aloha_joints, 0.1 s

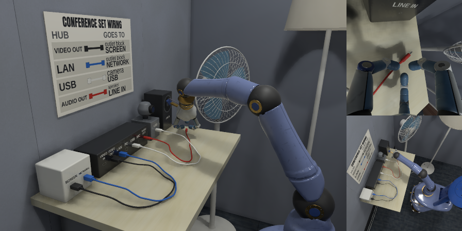R joints -2 25 -27 75 -16 60 114, 580 -269 37, 20 -53 -83, -67 -69 28, 22, tips 0 -19 133, 16 9 133, -16 10 132. Torso joints 218. Base. Camera 156 792 441, 40 -87 -30, -91 -42 0
[-0.040, 0.432, -0.476, 1.313, -0.286, 1.050, 1.998, 0.15, 0.000, -0.019, 0.133, 0.016, 0.009, 0.133, -0.016, 0.010, 0.132, 0.218, 0.000, 0.000, 0.000]

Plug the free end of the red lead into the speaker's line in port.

[-0.015, 0.460, -0.473, 1.321, -0.273, 1.007, 1.985, 0.15, 0.000, -0.019, 0.133, 0.016, 0.009, 0.133, -0.016, 0.009, 0.132, 0.218, 0.000, 0.000, 0.000]
